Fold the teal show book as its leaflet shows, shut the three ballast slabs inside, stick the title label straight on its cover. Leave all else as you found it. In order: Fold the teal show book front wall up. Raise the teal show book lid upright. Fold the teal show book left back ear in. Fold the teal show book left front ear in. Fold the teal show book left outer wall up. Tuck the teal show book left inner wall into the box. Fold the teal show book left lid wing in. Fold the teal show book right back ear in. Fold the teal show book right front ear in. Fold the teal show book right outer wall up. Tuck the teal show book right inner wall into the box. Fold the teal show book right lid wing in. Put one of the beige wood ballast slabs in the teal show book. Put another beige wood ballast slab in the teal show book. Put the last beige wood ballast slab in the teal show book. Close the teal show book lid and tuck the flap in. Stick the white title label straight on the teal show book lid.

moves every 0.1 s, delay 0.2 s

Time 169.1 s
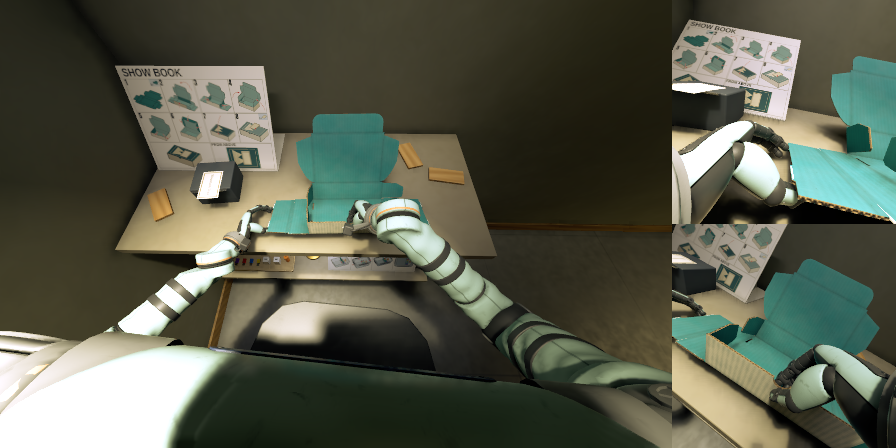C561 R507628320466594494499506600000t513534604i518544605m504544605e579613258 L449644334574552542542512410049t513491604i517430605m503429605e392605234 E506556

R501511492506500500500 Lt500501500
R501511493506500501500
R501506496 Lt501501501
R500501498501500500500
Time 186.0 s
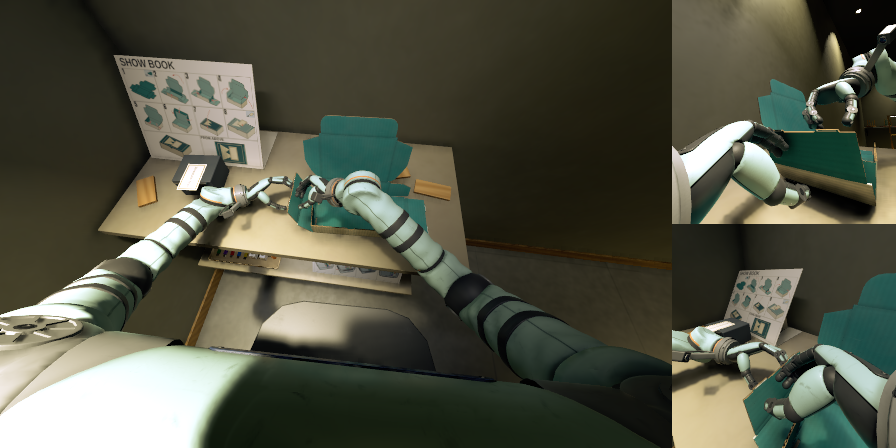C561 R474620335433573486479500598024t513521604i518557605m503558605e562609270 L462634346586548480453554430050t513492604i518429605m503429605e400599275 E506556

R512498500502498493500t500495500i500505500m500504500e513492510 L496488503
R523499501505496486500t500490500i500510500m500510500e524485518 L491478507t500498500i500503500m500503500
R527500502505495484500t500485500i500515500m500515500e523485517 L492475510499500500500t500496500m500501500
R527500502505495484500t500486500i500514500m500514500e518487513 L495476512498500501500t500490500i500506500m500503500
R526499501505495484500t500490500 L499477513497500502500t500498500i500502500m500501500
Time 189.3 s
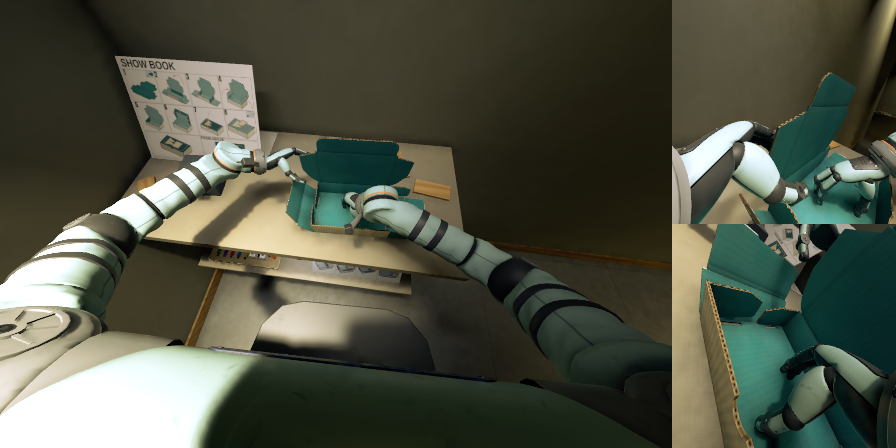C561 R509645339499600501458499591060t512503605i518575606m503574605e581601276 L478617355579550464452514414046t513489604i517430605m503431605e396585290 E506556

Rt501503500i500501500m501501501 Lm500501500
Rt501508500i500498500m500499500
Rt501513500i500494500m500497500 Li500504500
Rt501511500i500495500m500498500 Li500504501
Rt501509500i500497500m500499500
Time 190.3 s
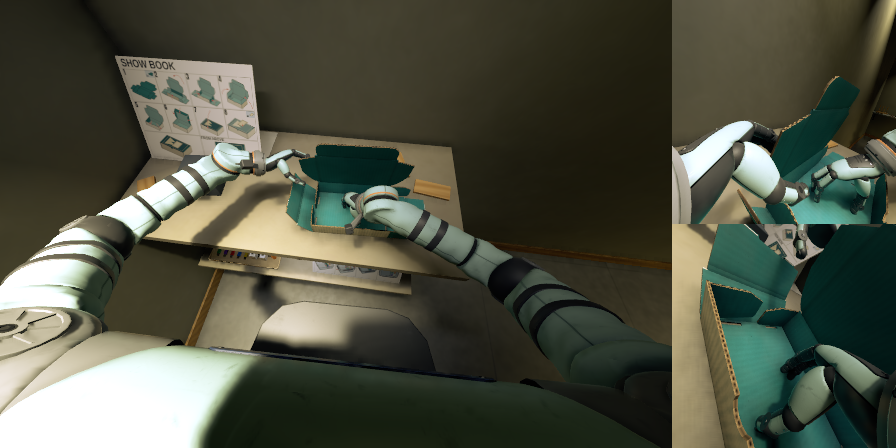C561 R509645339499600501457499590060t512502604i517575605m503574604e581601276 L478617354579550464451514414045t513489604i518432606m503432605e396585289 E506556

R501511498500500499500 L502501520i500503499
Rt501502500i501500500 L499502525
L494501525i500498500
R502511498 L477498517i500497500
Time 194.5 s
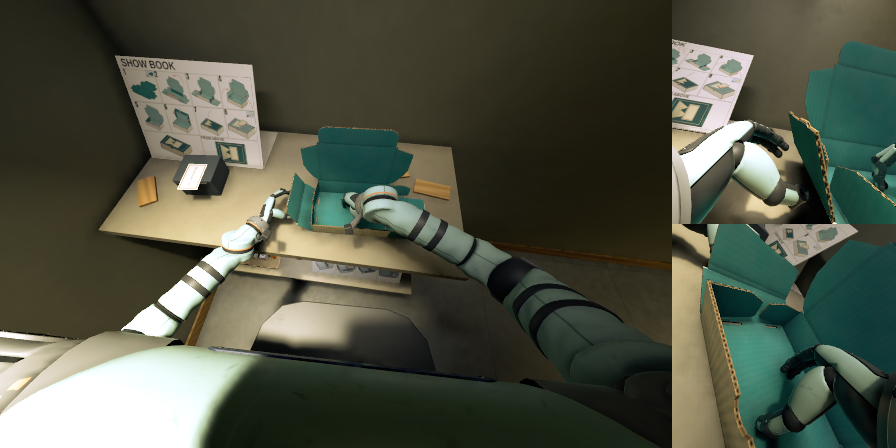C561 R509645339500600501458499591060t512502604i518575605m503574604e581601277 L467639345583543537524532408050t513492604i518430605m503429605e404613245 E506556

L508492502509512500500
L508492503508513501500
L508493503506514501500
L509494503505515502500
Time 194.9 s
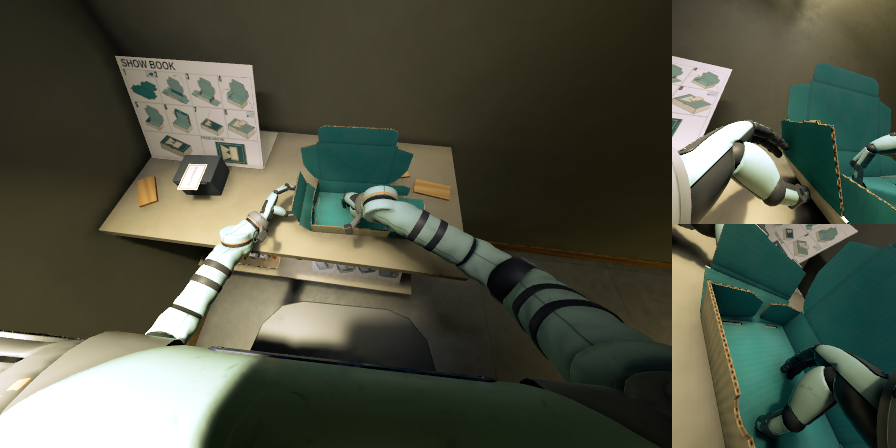C561 R509645339500600501458499591060t512503604i518575605m503575604e581601277 L470636345588538528508546412050t513492604i518429605m503429605e413617246 E506556

L510495502505516503500
L510495502504516503500
L510495502503515504500
L511495502502515506500
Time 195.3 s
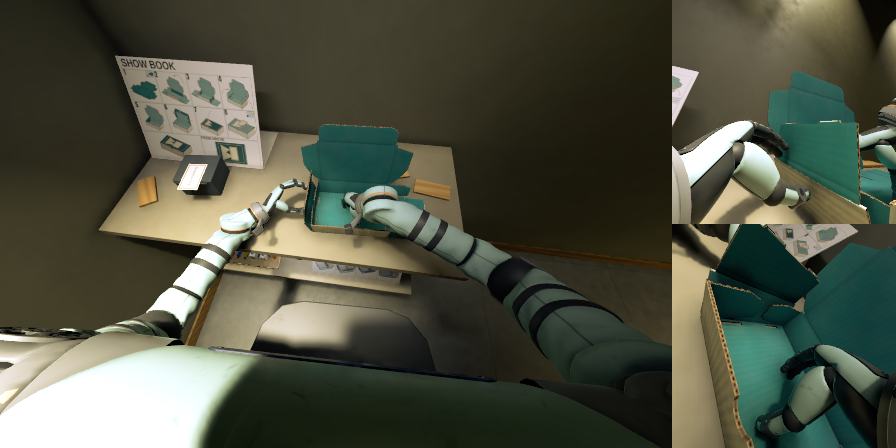C561 R509645339500600501458499591060t512502604i518575605m503574604e581601276 L474633346592538511487554417050t513492604i518429605m503429605e411614256 E506556

L512496501502515506500
L510497500503514506500
L508498503502513506500
L506500505500513505500
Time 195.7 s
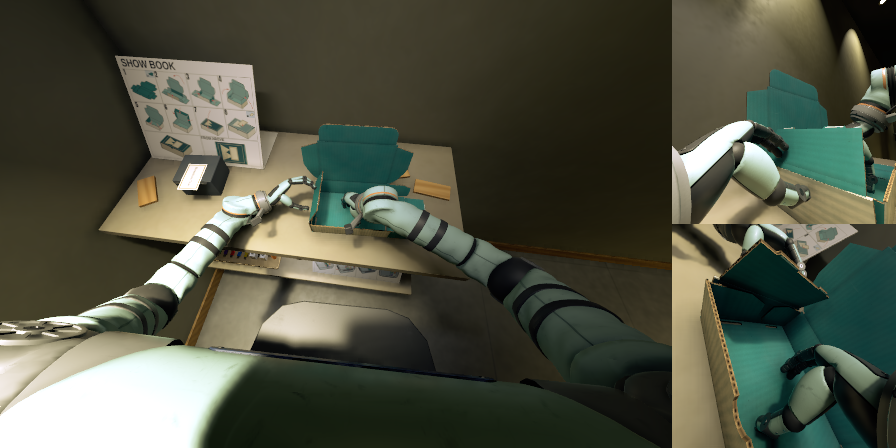C561 R509645339500600501458499591060t512502604i518575605m503574604e581601276 L479632346589545491465556425050t513492604i518429605m503429605e409609267 E506556

L505502506500511504500
L505503506500509504500
L503505504498503500500
L501507501497497496500m500496502
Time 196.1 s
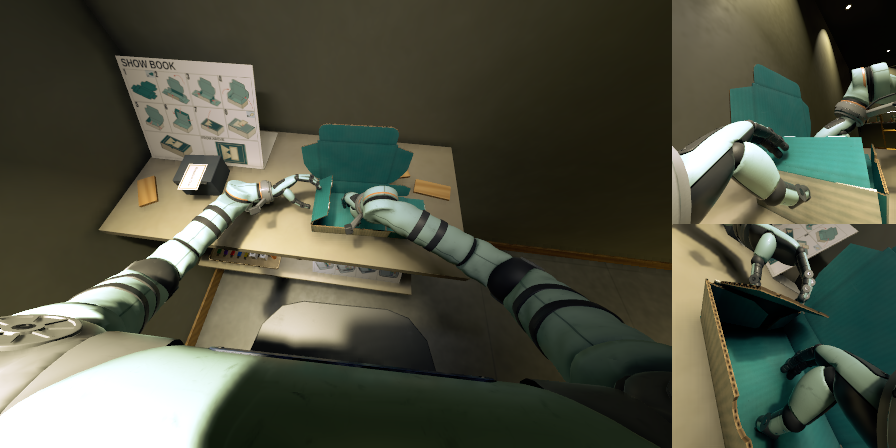C561 R509645339500600501458499591060t512502604i517575605m503574604e581601276 L481632347583551476448554434049t513492604i518429605m504432604e409604278 E506556

L501506499m499496502
hold
L502502501
Lm498499501
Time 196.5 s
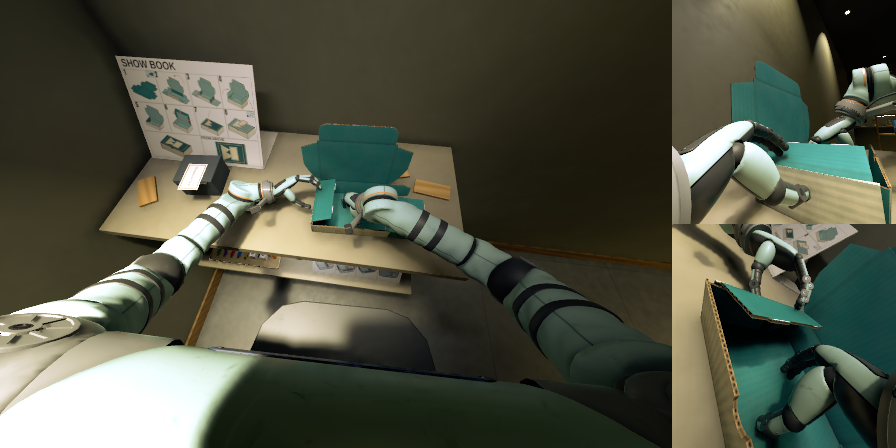C561 R509645339500600501458499591060t512503604i517575605m503575604e581601277 L481633347584548475449555434050t513492604i518429605m505429605e411604280 E506556

L502502501499499500500
L502502500498498500500m497500501
L502503498497496499500
L502503498497495499500
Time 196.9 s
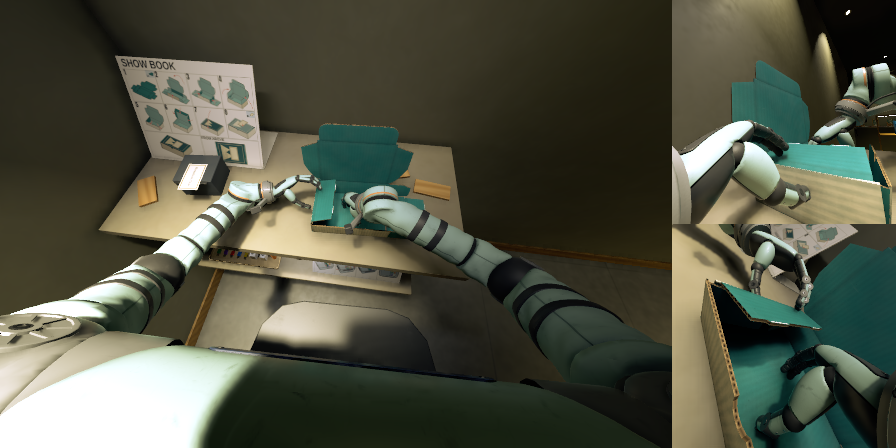C561 R509645339500600501458499591060t512503604i517575605m503575604e581601277 L481634347584548475449555434051t513492604i518429605m505428606e411604280 E506556

L503503498497496499500m497502500
L502504498496496499500
L502504498496496499500m498503499
Lm499504499
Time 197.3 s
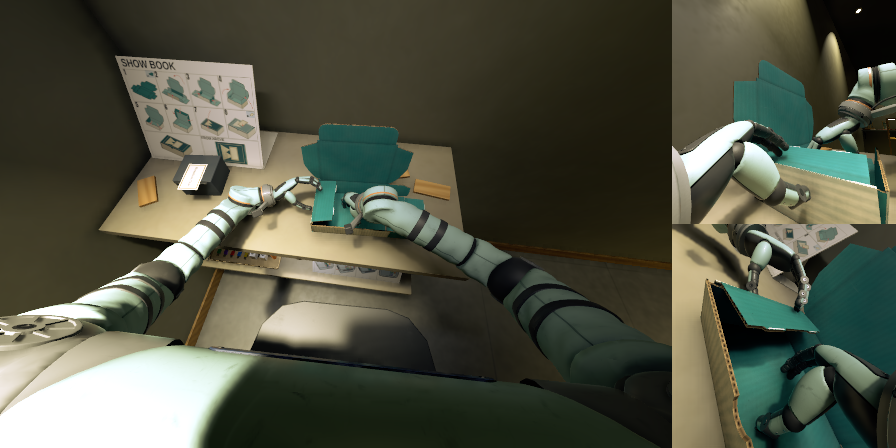C561 R509645339500600501458499591060t512503604i517575605m503575604e581601277 L481634346586545478454554429052t513492604i518429605m503427606e411606276 E506556

L501502499499498500500m499506499
hold
Lm499508499
hold
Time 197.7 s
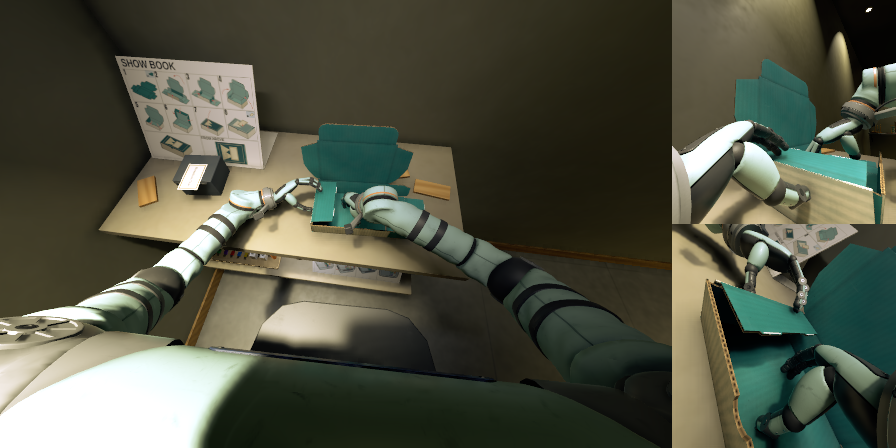C561 R509645339500600501458499591060t512502604i517575605m503574604e581601277 L481634346588543481458552426052t513492604i518429605m503425605e411608274 E506556

Lm499509499
Lm499510499
L501502500499500501500
R501508499t501505501i500498501m500496501 Lm500511499
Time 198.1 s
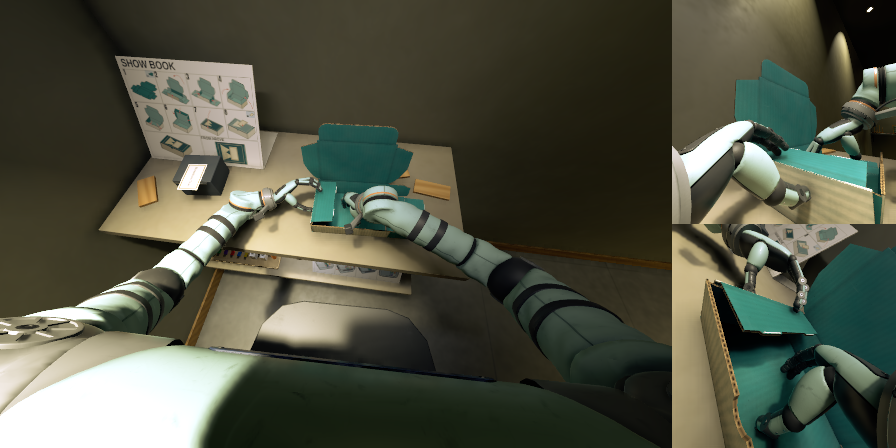C561 R509645339500600501458499591060t512502604i518575605m503574604e581601276 L481634346588543481458553426052t513492604i518429605m503425605e411608273 E506556

R501494499t501514500i500492500m500493500 Lm500512499
R501477499499500500500t502524499i500485500m500490500e505493506
R500467499499501504500t502530495i500481498m500488498e507491507 Lm499512499
R499469497497503508500t502526493i500481497m500487498 Lm498512499
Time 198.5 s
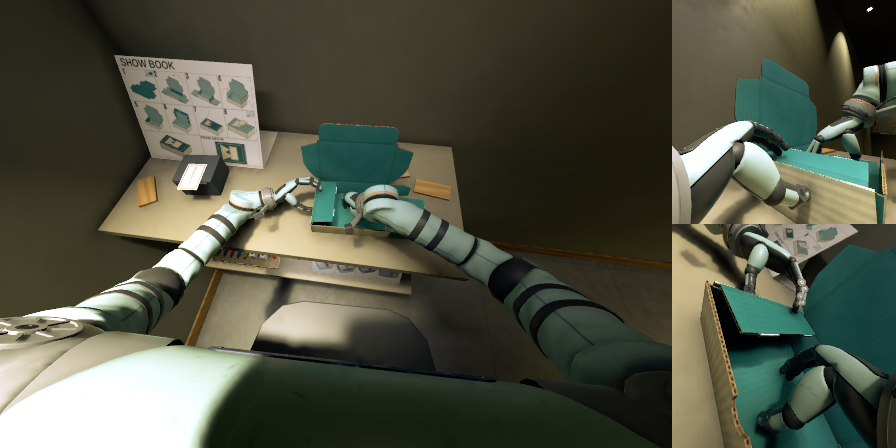C561 R509643338500600500458500591048t513510604i518571605m503570605e581601276 L481634345588544481458552426052t513493604i518429605m504427605e411607273 E506556

R498478496496504512500t499495501i500500501m500498501
R498486497496505514500t498489504i500502502m500498502
R498490497495505515500t499492503i500501501m500501501 Lm499513498
R497491497495505515500t501509498i500491498m500496499
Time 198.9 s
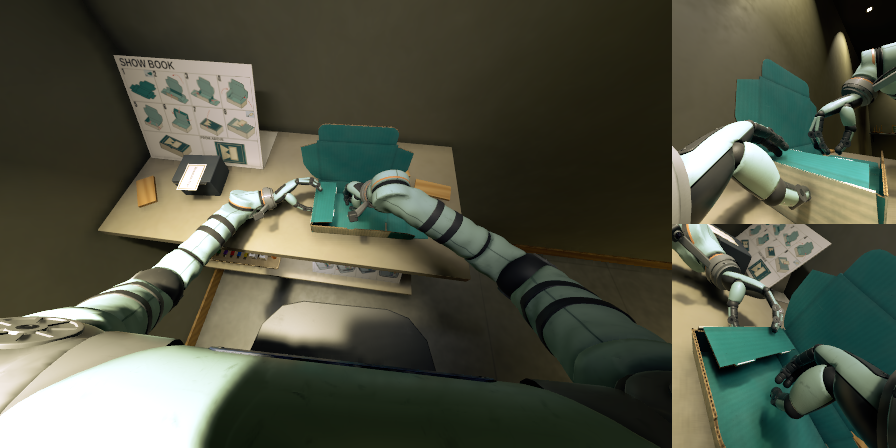C561 R508631337486599496462498593016t514530602i518556605m503560604e584599277 L481634345588544481458553426052t513493604i518429605m503427606e410608272 E506556

R497491497495505515500t500498500i500500499m500498500
R497491497496505515500i500503500
R498493497496505514500i500505501 Lt500499500m499514497
R499495498
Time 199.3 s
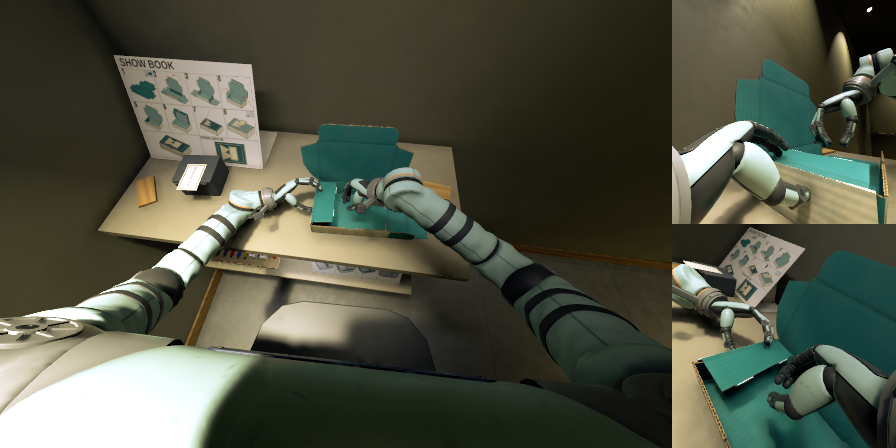C561 R506627336463593491470498595016t513527603i518554604m503558605e586601273 L481634345588544481458553426051t513493604i518429605m503428606e410608272 E506556

hold
Lm499514497
L500499499500500500500
hold
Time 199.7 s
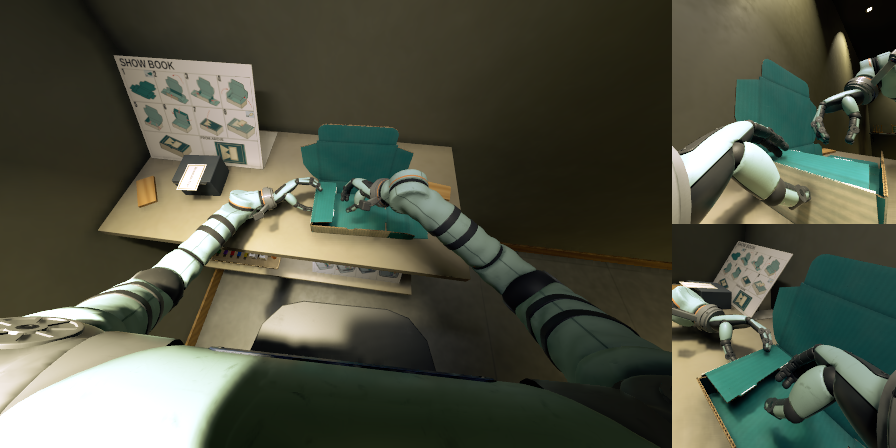C561 R505626335454588490474498596024t513522604i518557605m503558605e587603270 L481634345588544481458553426051t513493604i518429605m503428605e410607272 E506556

L500500499t500498501
hold
Lm500509498
R500498499500500501500 Lt501498500m500508499
R499496498498502505500 Lm500507499
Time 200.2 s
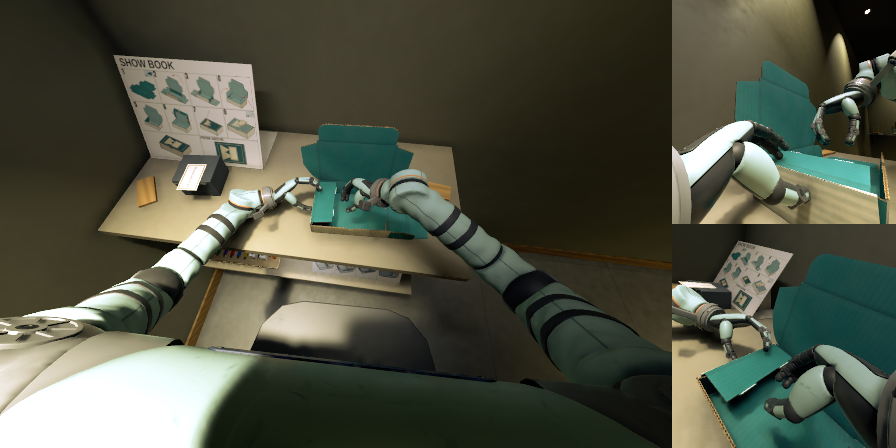C561 R505626335455588490473498596024t513521604i518557605m503558605e587603270 L481633345588543481458553427049t512493605i518429605m503433604e410607273 E506556

R498494498497504510500 Lm500506499
R498493497496504512500 Lm500505499
R496494497496504512500 Lm500504500
R489495498497503511500
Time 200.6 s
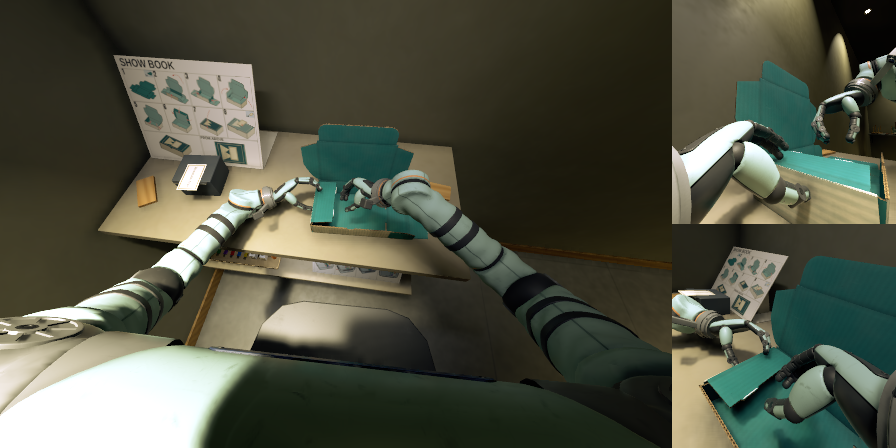C561 R504624335447584489477498597024t513521604i518557605m503558605e587604269 L481633345588543481458553427048t512492605i518429605m503433605e410607273 E506556

R482497499498503509500 Lm499503500
R478499500499502505500 Lm499502500
R478500501
R486500500 Lm499501500
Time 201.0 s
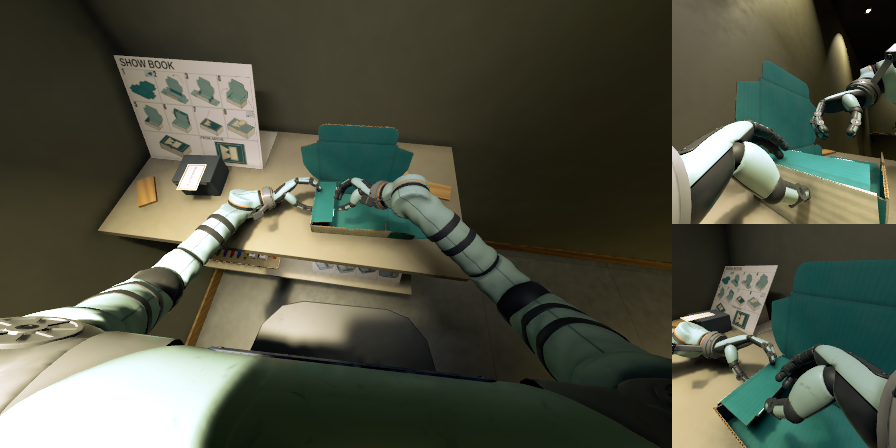C561 R499622335434574488482500598024t513521604i518557605m503558605e584607266 L481633345588543481458553427048t513492605i518429605m504433605e410607273 E506556

Lt500500499m499501500
Lt500501500m499500500
Lt500501500
Lm499499500
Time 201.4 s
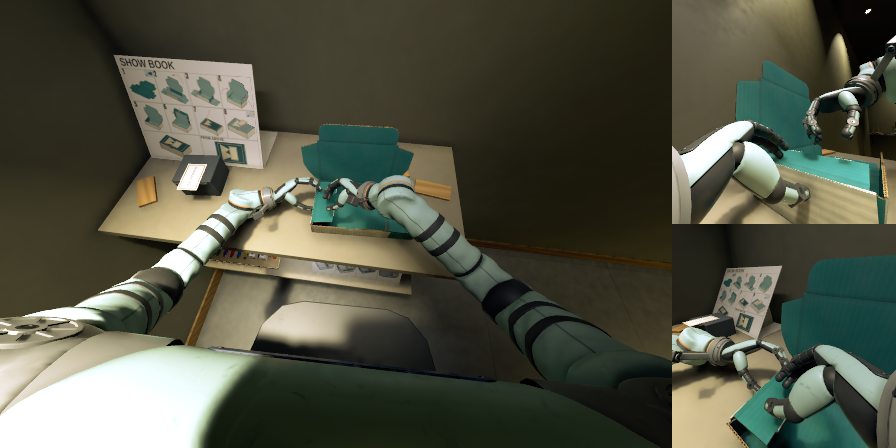C561 R493623335433573488482500598024t513521604i518557605m503558605e579608267 L481633345588543481458553427048t513491605i518429605m504432605e411607273 E506556

hold
R501500500 Lm499499500
R502504500 Lm499499501
R503510499
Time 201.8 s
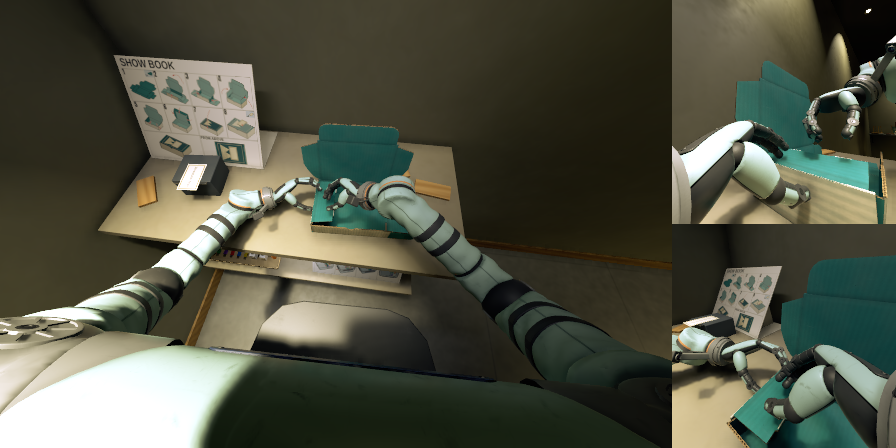C561 R493623335433573488482500598024t513521604i518557605m503558605e579608267 L481633345588543481458553427049t513492605i518429605m504431605e410607273 E506556

R505512499 L501500499501498500500m498499501
R505511499500501500500 L500501498503497499500
R504512499500505499500 L500501497503496499500
R502513500500510497500 L500500497503496499500
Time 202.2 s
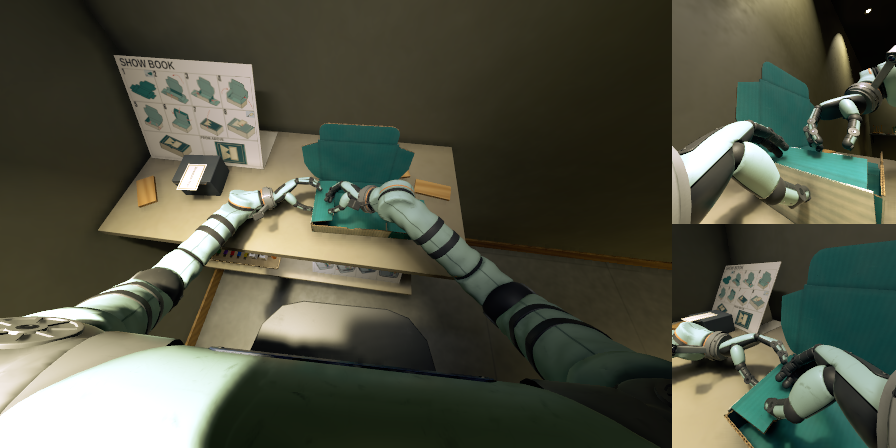C561 R494627335433573488482500598024t513521604i518557605m503558605e580608266 L481633345588543482459554427050t513492605i518429605m504429606e411608272 E506556

R500512500500511495500 L500499498504496499500m500501499
R498513501500511493500 L500499497504497499500m501501499
R496513502500511491500e481506496 L500499497504497498500
R494511502500511491500e484502502 L500499498504496498500m501500500
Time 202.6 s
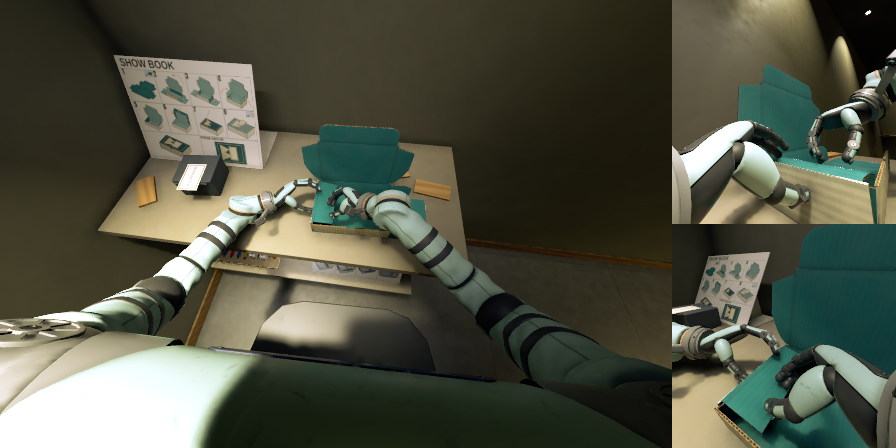C561 R495632336435576496494500600023t513521604i518557605m504557605e576612261 L481634345590543489463559428050t513492605i518429605m502429606e411610268 E506556

R492510502500512491500m499502501e482500505 L501500498503497499500
R492509503499513490500e480499507 L501501498503498500500
R493509502499509492500e485498508 L501501498504498500500
R495509501499504495500i500501500m501500500e492498507 L501501498504498500500
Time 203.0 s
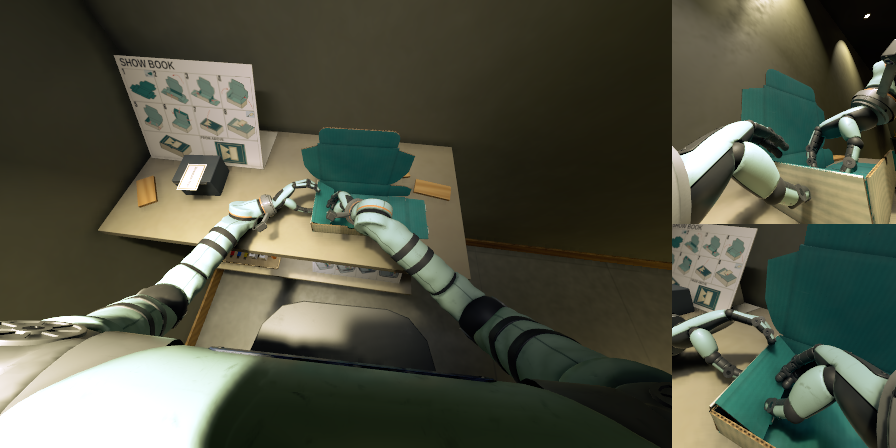C561 R493638337446584506511500599023t513521604i518556605m503558605e568614261 L481634344591541496468563429050t512492605i518429605m503430605e412612265 E506556

R496508500499503497500e495497507 L502501498504498500500t500499500
R496508500500502497500e495497506 L502501498503498500500
R495504500500501498500t501500501e494498505 L502500498502498500500
R492501500e493499504 L503499499501499500500t501499500
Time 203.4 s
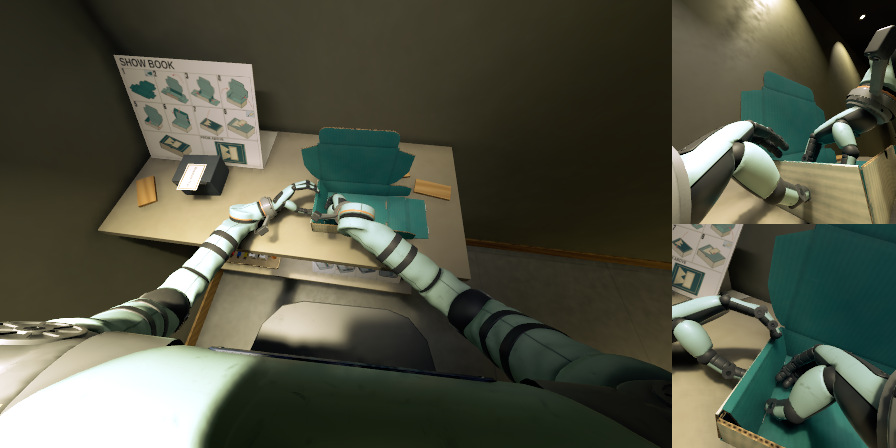C561 R490642338454588509521501598024t512521604i518557605m504558605e563613264 L481635344591542501470567432050t512492605i518429605m503430605e414613263 E506556

R490501500t503499501e492499503 L504500500
R489502500e492499502 L505500500
R488502500t505498501e492499502 L506500499t503498500
R488502499t507498501i502501501e491499503 L507500499t505497500
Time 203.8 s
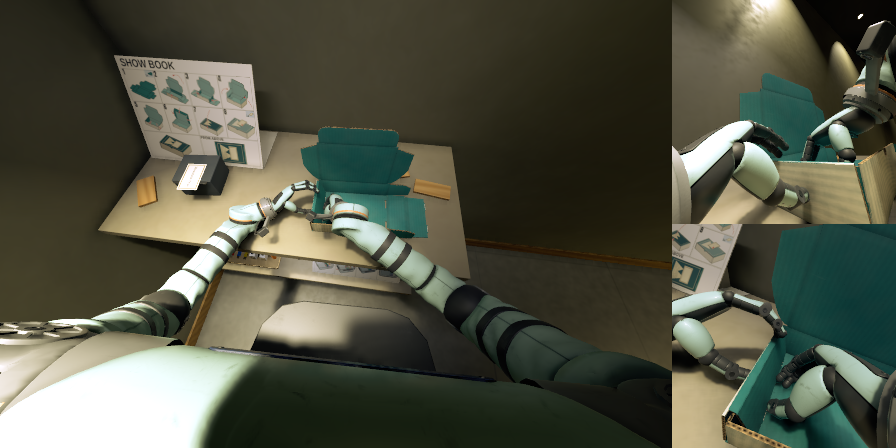C561 R489643339456589510522500598023t509522604i517557605m504558605e561612266 L480635344590542502470568433051t510493604i518429605m503430605e413613263 E506556

R487502499t508497501 L507500499t506496500
R488501499t508497501 L508500499t507495501
R491501499t508497501 Lt507494501
R494500499 Lt507494501
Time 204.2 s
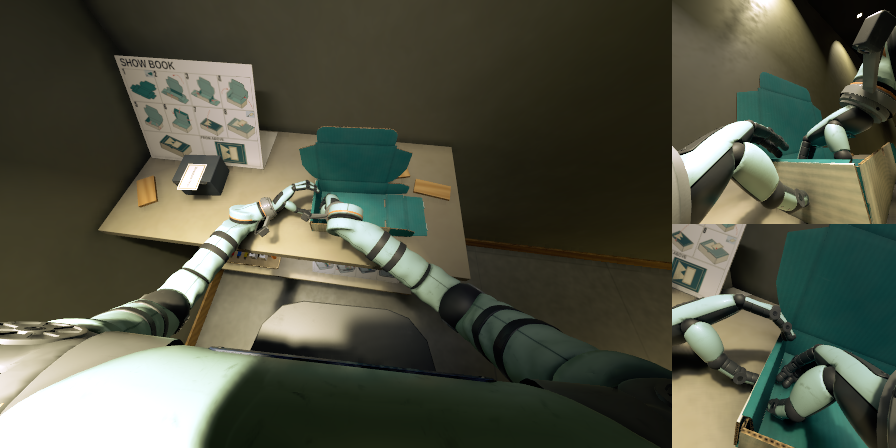C561 R486643339456589510522500597023t510523604i517558605m504558605e559612266 L481635344590543502469568433053t509495604i518429605m503430605e413613263 E506556

Rm499500501 Lt507493501
Rt509497501 Lt508492501
Rt509497500 L507500498499500498500t509491501
Rt510497500i502501501m499501501 L507501500495503499500
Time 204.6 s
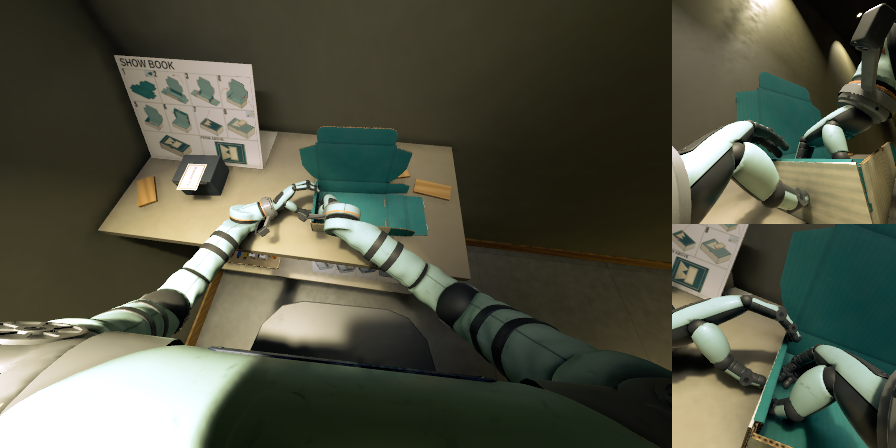C561 R485644339457590510522500598023t510522605i517557605m504557605e558612266 L481635344590543502469568433053t510495604i518429605m503430605e413613263 E506556

L508502501491506499500t510491501
Rt511497500 L509502501489507499500
Ri503502500m499502501 L509502501488507499500t510490500
Rt512498500 L508502501487505499500t505494500i500503500m500501500
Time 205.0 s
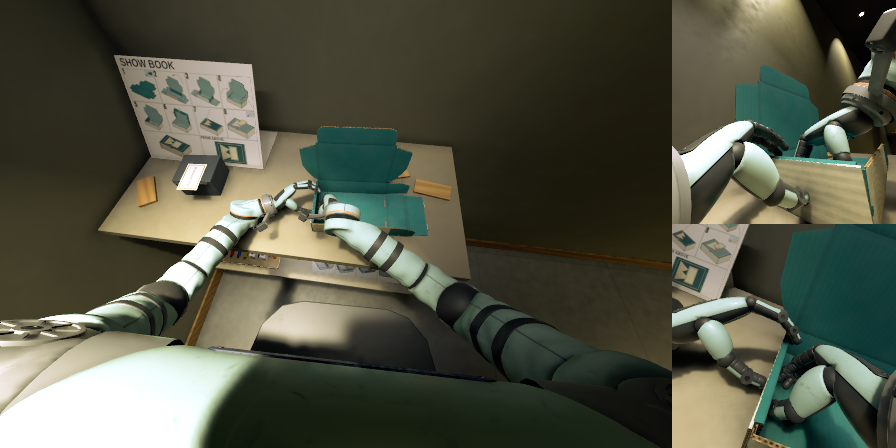C561 R485644339457590510522499597023t510521604i517556606m503556605e558612266 L481636344590543492464561430052t510494604i518429605m503429605e413611267 E506556

Rm499503501 L507502500487502499500t503490500i500506500m500503500
Rt513499501 L507502500487500499500t503485499i500510499m500505499
Ri503503501 L506503500487499499500i500507499
Rt513498501m499503502 L506504501486499499500t505488500i500502500m499503500
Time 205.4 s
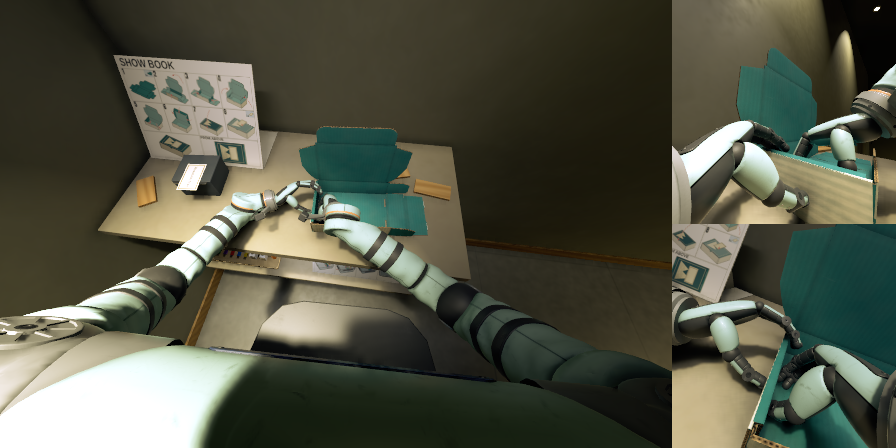C561 R485644339457590510522500598024t511521604i517557605m503556604e558612266 L482637345588541477458547423051t508495604i518433605m504429605e412608274 E506556

Rt514498501 L506505501486499500500t507492501i500497501
Rt514497500 L505507501486499499500t508493501i500495501m497502501
Rm499503502 L504509501486499498500i500495500m496503500
Rt514497500 L504510501485499498500t510494501
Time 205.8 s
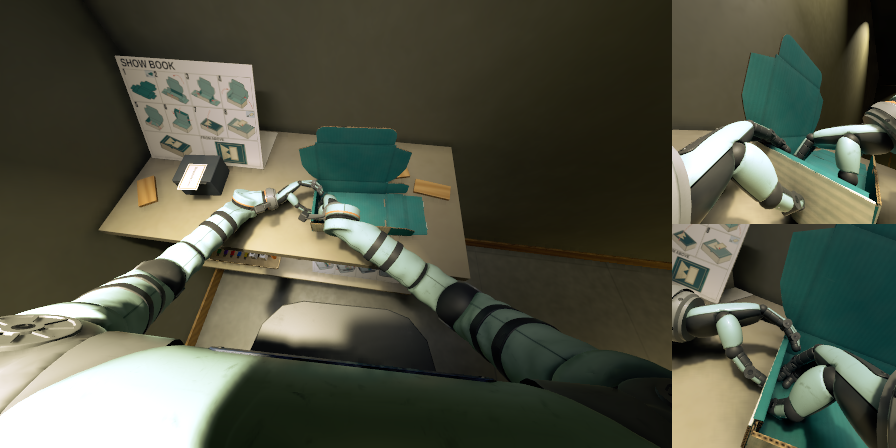C561 R485644340457590510522499598023t511522605i518558606m504557605e558612267 L482637346588536469457533416050t503495603i518436605m508428605e411606277 E506556

L504511500485498498500t510490501i499500500
Rt515496500i502501500 L503511500t511485501i499503500m492508500
L503511500492498500500t512481500i499506500m491510500
hold
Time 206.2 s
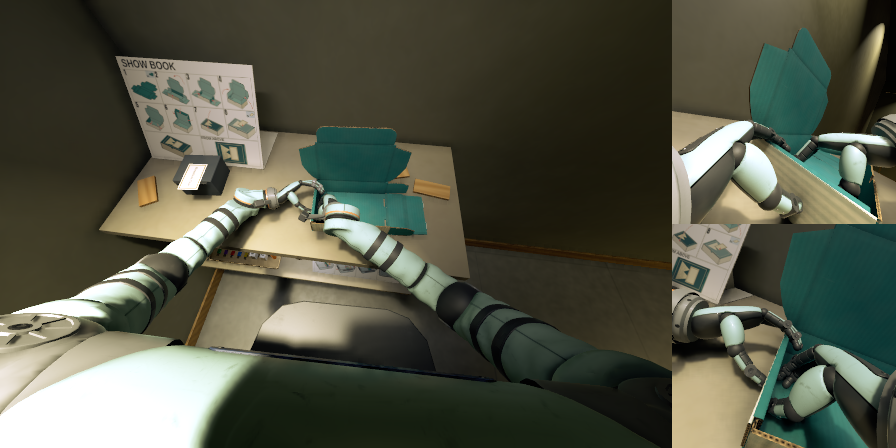C561 R485644340457590511522499598024t512522604i518559606m504558605e558611268 L482637347588530464457524413053t501495603i519435605m513425604e412605281 E506556

Ri502499499 Lt512483500i499503499m491509500
Lt512485501i499501500m491508500
Rt516495500 Lt512487501i499499500m491507500
Ri501498500 L503510500494497500500t512490502i499497501m491506501
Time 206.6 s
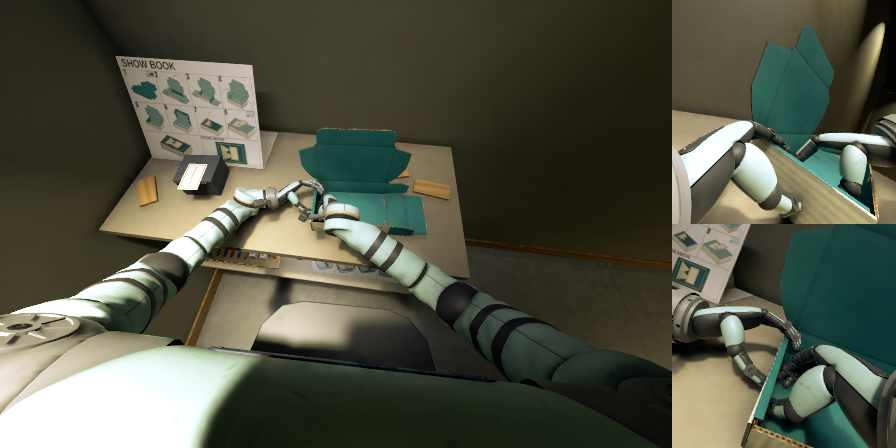C561 R485644340457590511522499598025t512522604i518559605m504558605e558611268 L482637347588530463456524413051t501495603i519437605m513426604e412604281 E506556

L503508499500496500500t512491501
Ri501497500 L503506498506496500500
Rt517496500 L503503497510496500500t510489501i499500500
Ri500498500 L503501496512495499500
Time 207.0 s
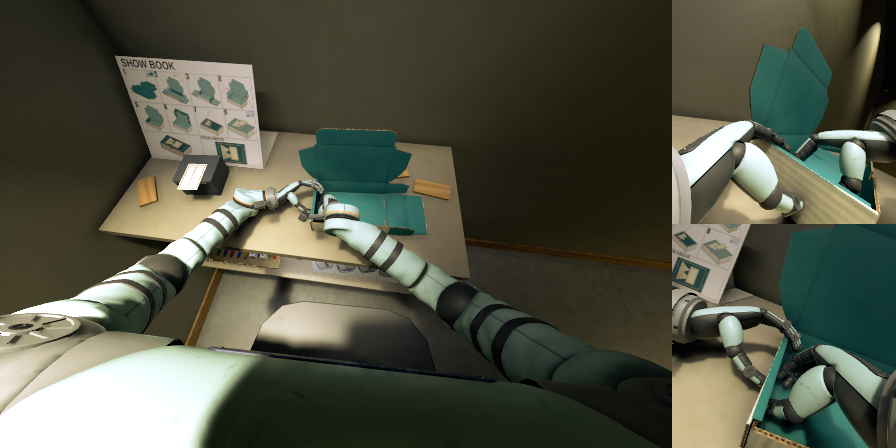C561 R485644340457590510522499598025t512521604i518559605m504557605e558611267 L482638347588533466457529415053t504495603i518435606m512425605e412605280 E506556

L504499495513495499500t506490501i500499500
Rt518498500m499504502 L505497494515495499500t505492501i500500499
R498499498 L505496494516496499500t504493501i500499500
R501498498 L505496495515496499500t503494501e509510487
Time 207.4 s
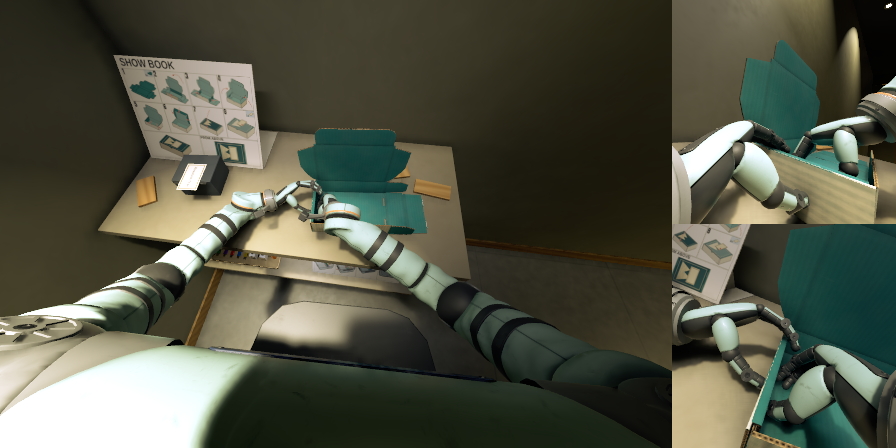C561 R485643339457590510521500598025t511520604i518557605m503556605e558611266 L482637345588540477458546422051t509495604i518434606m505429606e411607275 E506556

R504497498m499505502 L503497496511497498500t503497501i500495501m499498500
R506496498t516495500i499504501m499508502 L500498497506498498500t504496500i500496500
R511492498500499500500t513489499i499509500m499514501 L498498498504498498500t504496500
R515488497500496497500t510484498i499513500m500516499 L495496499504498498500t504495500m500499500
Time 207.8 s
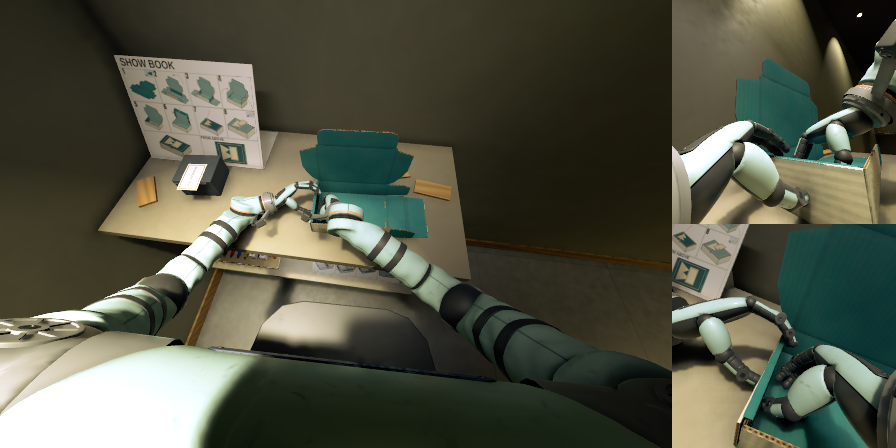C561 R487643339456589510521500598026t518519605i518557605m503559606e560612266 L481636344589544487461560431051t510495604i518432606m504431605e412609270 E506556

R516492498500493494500t504484498m501508498 L487488502502499497500
R516497498500489491500t489495500i500506500m501501498 L479480506499500497500t500496500i500503500m500503500
R515500498501488489500t485502501 L476479511495498499500t499495500i500505500m500505500
R515501498501487489500e518490512 L477482515492495501500t499495500m500505500
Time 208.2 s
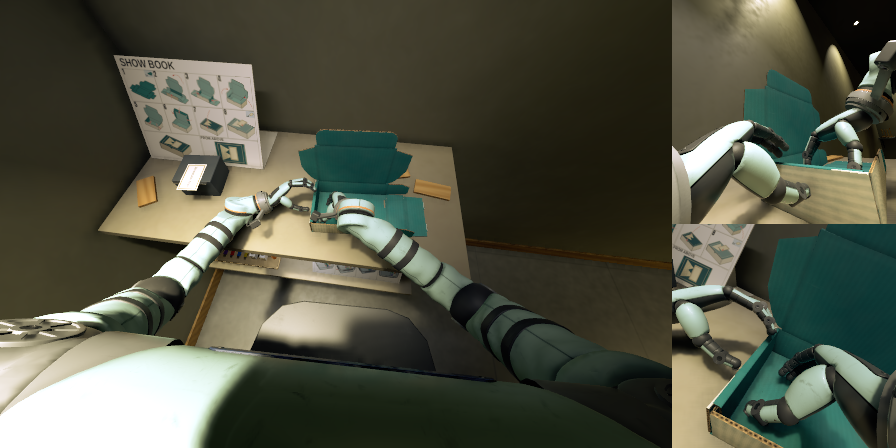C561 R493640338462592507513498599055t529504603i517569605m503573606e565611266 L477633345591541490464564432048t514490604i518430605m503429605e411609269 E506556

R515500498500487490500t492503500e518489512 L486488516489492502500t499496500i500505500m500505500
R515500497500488490500m500499500e516490511 L496492515487490502500t499500500i500502500m500502500
R515500497501488490500t498501500 L501494514487490502500t500495499i500504499m500502499
R515500497501487490500 L502495514487490503500t500499500i500502500m500502500
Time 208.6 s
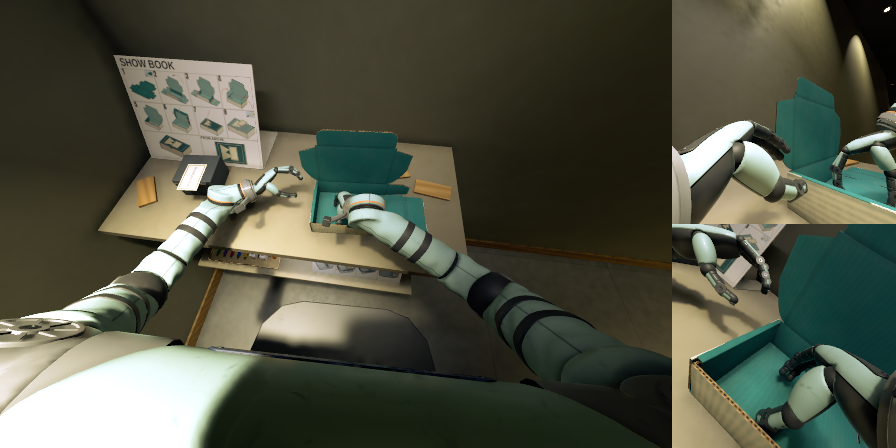C561 R500641337477597501493497600051t514507604i518570605m503571605e573608270 L469626352591541493469553421037t513485604i518436605m503435605e405606270 E506556

R514500497500487489500 L501495514487489503500t500497500i500502500
R513502498500488490500 L501494515487489502500t500492499i500506499m500504499
R511506498500490492500 L501495515487490503500t500499500i500501500m500501500
R508510498500493494500 L501495514486490503500t500501500i500499500
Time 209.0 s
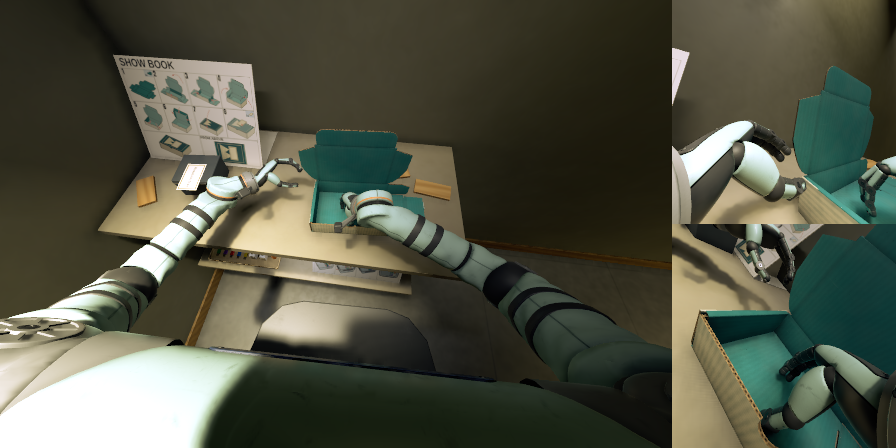C561 R506642336493600500473498596050t513508604i518570605m503571605e579603274 L469625359590544498481534408033t513483604i518438605m503437605e401602271 E506556

R505511499 L503493514487490502500e485470522
R502510499 L504492514487490502500e481451534
R502511498 L501495514486490503500e485439541
L497498516487490503500
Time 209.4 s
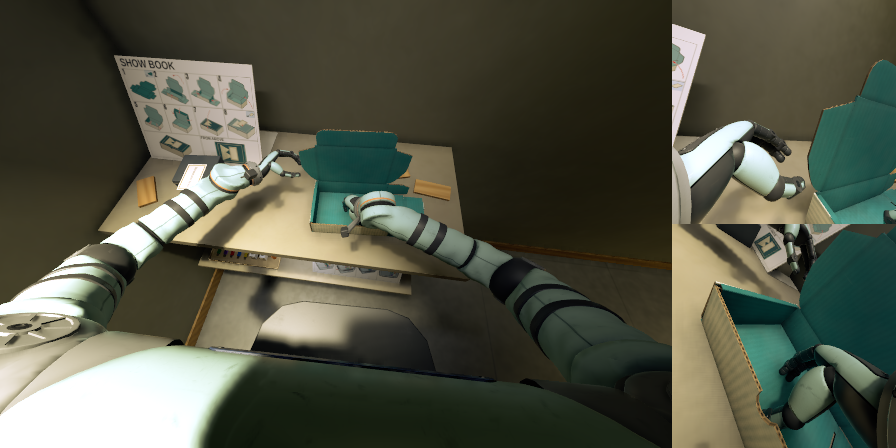C561 R509645336500600500465499594050t513508604i518570605m503570605e582601276 L470623366588547502495515401031t513482604i518439605m503438605e395593279 E506556

R502511499 L497499511492493503500
Rm501500501
hold
hold
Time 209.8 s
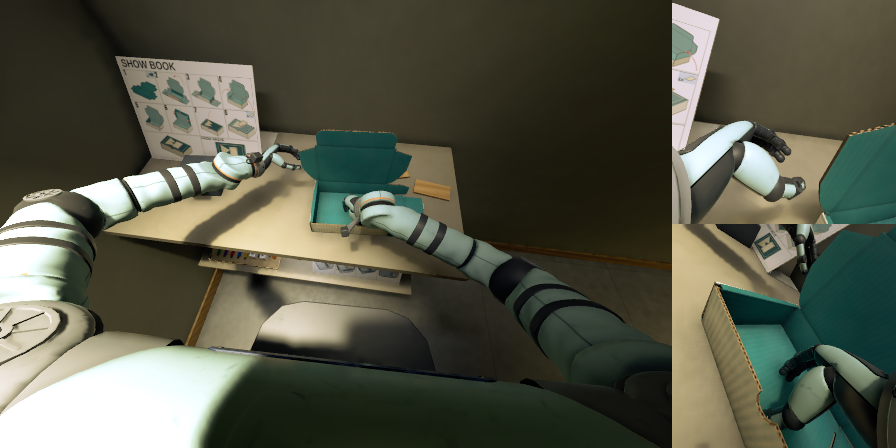C561 R509645337499600500465500594050t513508604i517570605m503570605e581601276 L469622372586550506507500400031t513482604i518438605m503438605e391573293 E506556

Rt499500501i500501500
hold
hold
Ri500501501m501501502 L501498500
hold
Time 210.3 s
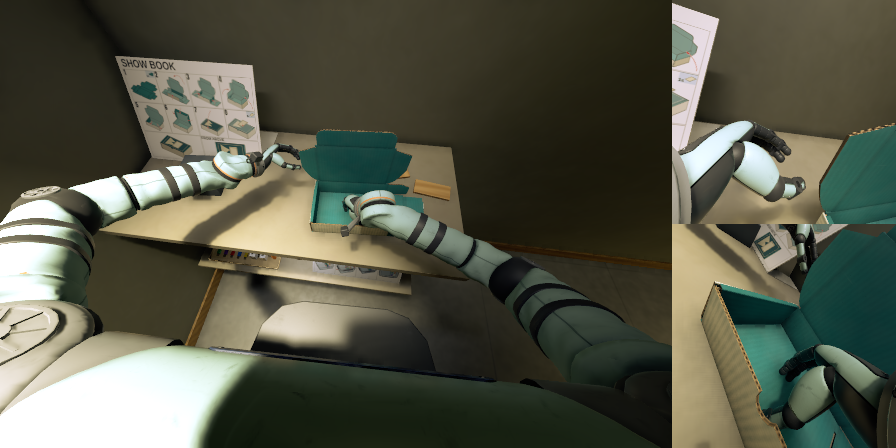C561 R509645337500600500465500594050t513508605i518570605m503570605e581601276 L469622372586550505507499400031t513482604i518438605m503438605e391572294 E506556

hold
Rt499501500i500502500 L501499500
L501499500
L506500500501500500500
Rt498501500 L514502501503499500500
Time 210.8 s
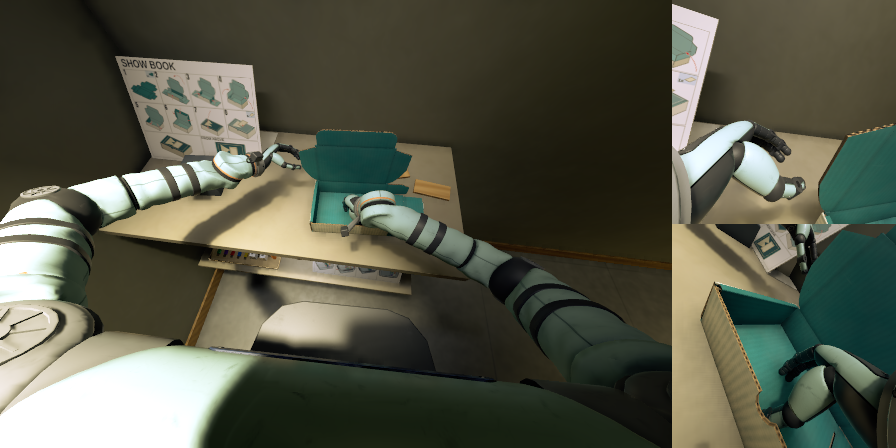C561 R509645337500600500465499594050t513508605i518570606m504570605e581601276 L469622372586550505507500400031t513482604i518438605m503438605e391571294 E506556

Ri500502500m500502501 L519503501503498500500
L518503500
L512501495e503506500
Ri500502500 L504499488e495505493
